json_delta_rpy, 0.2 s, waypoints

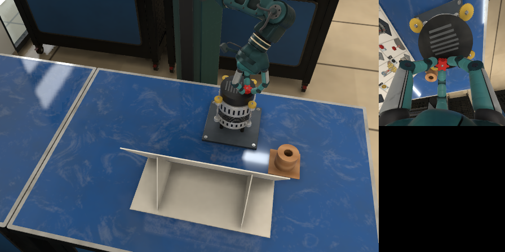R 55 558 212, 0 0 -100, -100 4 0, 24, tips 0 -20 151, 19 11 151, -17 10 151. Base. Camera 614 1116 981, -33 -53 -78, -84 54 -1

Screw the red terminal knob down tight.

{"arm": {"position": {"x": -0.2, "y": -0.3, "z": -0.3}, "rotation": {"roll": 0.0, "pitch": 0.0, "yaw": -10.5}, "grip": 0.06, "thumb": {"thumb_x": 0.0, "thumb_y": 5.3, "thumb_z": -2.2}, "index": {"index_x": -9.7, "index_y": -5.2, "index_z": -4.4}, "middle": {"middle_x": 8.4, "middle_y": -5.1, "middle_z": -4.0}}}
